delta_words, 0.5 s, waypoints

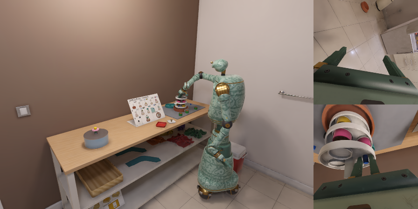R 288 570 2091, -35 81 47, -79 1 -62, 20. L 666 1033 1331, 63 60 -49, -9 -57 -82, 110. Base. Camera 1621, 0 30 95, 100 0 0

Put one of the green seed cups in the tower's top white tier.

R up 10 near 1 tipnear 1 open 5 L right 0 B500500500
